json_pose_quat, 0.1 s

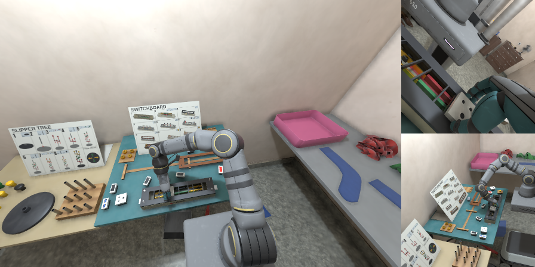R 307 246 56, -1 0 -100, -100 -1 1, 41, tips 13 11 104, 17 64 105, 3 64 104. Base. Head -10 44. Camera 19 143 695, 71 -12 -69, -17 -98 0
{"arm": {"position": [0.307, 0.246, 0.056], "rotation": [0.004, 0.710, -0.704, -0.002], "gripper": 0.041, "thumb": [0.013, 0.011, 0.104], "index": [0.017, 0.064, 0.105], "middle": [0.003, 0.064, 0.104]}, "base": [0.000, 0.000, 0.000], "head": [-0.174, 0.766]}

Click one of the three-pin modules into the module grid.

{"arm": {"position": [0.307, 0.246, 0.055], "rotation": [0.007, 0.710, -0.705, -0.004], "gripper": 0.026, "thumb": [0.016, 0.048, 0.093], "index": [0.017, 0.041, 0.098], "middle": [0.003, 0.052, 0.101]}}
